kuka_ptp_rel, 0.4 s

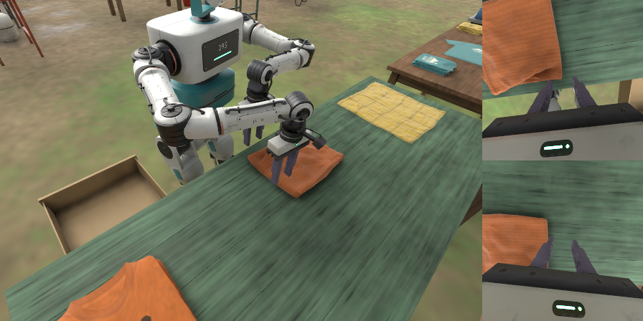R joints 88 34 -83 83 87 -95 -113, 528 -183 942, 0 0 -100, -31 -95 0, 48. L joints 86 -2 -83 93 86 -98 81, 355 -86 943, 0 1 -100, -23 -97 0, 50. Torso joints 359. Base. Camera 709 -711 1544, -38 59 -71, 82 57 4

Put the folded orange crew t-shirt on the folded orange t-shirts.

R: PTP_REL {A1 0.32, A2 15.48, A3 -0.71, A4 13.48, A5 2.36, A6 0.32, A7 5.45}
R: GRIP(38.5)
L: PTP_REL {A1 0.26, A2 -0.05, A3 0.25, A4 -0.04, A5 0.27, A6 -0.23, A7 0.02}
SET_torso({t1 -2.8})
